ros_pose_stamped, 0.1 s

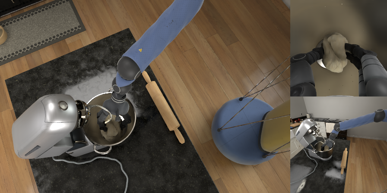R 854 483 87, 13 49 -86, 90 31 31, 50, tips 0 -47 176, 15 23 178, -15 28 178. Camera 583 663 1186, 14 -31 -94, -94 -33 -4
pose: {position: {x: 0.8543, y: 0.4825, z: 0.0873}, orientation: {x: -0.533, y: -0.804, z: -0.248, w: 0.083}}
gripper: {position: 0.0503}
thumb: {thumb_x: 0.0000, thumb_y: -0.0473, thumb_z: 0.1763}
index: {index_x: 0.0152, index_y: 0.0231, index_z: 0.1779}
middle: {middle_x: -0.0152, middle_y: 0.0278, middle_z: 0.1780}

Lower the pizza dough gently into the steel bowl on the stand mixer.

pose: {position: {x: 0.8541, y: 0.4793, z: 0.0806}, orientation: {x: -0.533, y: -0.814, z: -0.223, w: 0.062}}
gripper: {position: 0.0349}
thumb: {thumb_x: 0.0000, thumb_y: -0.0393, thumb_z: 0.1754}
index: {index_x: 0.0152, index_y: 0.0177, index_z: 0.1762}
middle: {middle_x: -0.0152, middle_y: 0.0214, middle_z: 0.1762}
